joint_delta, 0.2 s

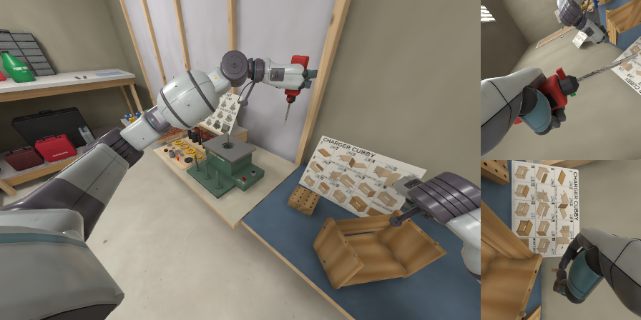R joints 76 45 -53 116 15 -87 8, 779 -263 1024, 34 -64 -69, 89 45 2, 0, tips 26 45 133, 28 67 136, 9 56 79. L joints 89 56 -43 105 -68 33 72, 817 175 1349, 93 -35 -10, 34 93 -11, 0, tips 13 -56 140, 27 -38 131, 8 -44 97. Torso joints 472. Base. Head 33 36. Camera 194 47 1448, 68 44 -59, 54 -84 0

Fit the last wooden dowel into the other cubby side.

R473510507503474515560500t500504498i501496497m500500500 L502501497500498502505500t504481492i499503497m501505495 B500500500 E499500
